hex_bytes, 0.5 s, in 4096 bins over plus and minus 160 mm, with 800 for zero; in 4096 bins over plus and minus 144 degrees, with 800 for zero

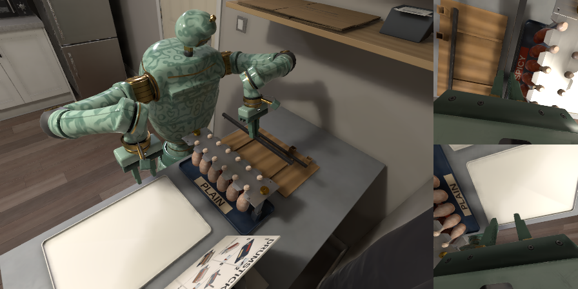R -177 510 402, 0 100 0, -76 0 -65, 36. L 175 534 642, 17 97 -19, -76 0 -65, 12. Base. Camera 754, 4 68 73, 100 -6 0

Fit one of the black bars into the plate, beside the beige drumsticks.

800800800800800800AD4824DAA7B9800800800FFA800800800
